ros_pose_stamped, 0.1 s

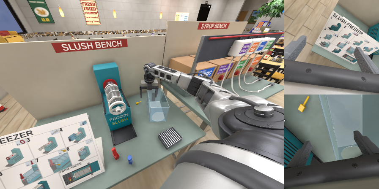R 504 -438 151, 0 0 -100, -59 -81 0, 96. L 327 392 444, 70 -14 -70, 0 -98 20, 110. Base. Head -39 37. Camera 108 -55 575, 62 -50 -60, -63 -78 0
right_pose: {position: {x: 0.5044, y: -0.4378, z: 0.1510}, orientation: {x: 0.950, y: -0.311, z: 0.000, w: 0.001}}
right_gripper: {position: 0.0962}
left_pose: {position: {x: 0.3272, y: 0.3920, z: 0.4438}, orientation: {x: 0.921, y: 0.035, z: 0.376, w: 0.092}}
left_gripper: {position: 0.1099}
base: {forward: 0.0000, left: 0.0000, turn_left: 0.000}
head: {pan: -0.682, tilt: 0.645}

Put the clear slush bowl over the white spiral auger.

right_pose: {position: {x: 0.5041, y: -0.4379, z: 0.1301}, orientation: {x: 0.950, y: -0.311, z: 0.000, w: 0.001}}
base: {forward: -0.0001, left: 0.0000, turn_left: 0.000}
